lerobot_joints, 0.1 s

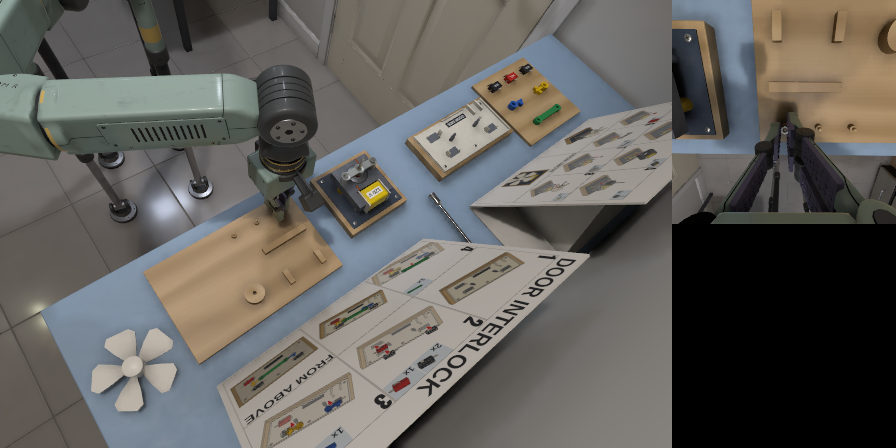R joints 23 104 -85 96 -76 94 61, 694 229 32, 0 0 -100, 22 -98 0, 6. Torso joints 590. Camera 979 96 642, -32 31 -90, 42 89 16
{"j1.pos": 23.3, "j2.pos": 103.7, "j3.pos": -85.0, "j4.pos": 95.8, "j5.pos": -75.6, "j6.pos": 93.6, "j7.pos": 61.0, "grip.pos": 5, "t1.pos": 590.2}

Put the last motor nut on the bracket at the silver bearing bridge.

{"j1.pos": 23.2, "j2.pos": 103.9, "j3.pos": -84.7, "j4.pos": 95.6, "j5.pos": -75.4, "j6.pos": 93.8, "j7.pos": 61.0, "grip.pos": 0, "t1.pos": 590.3}
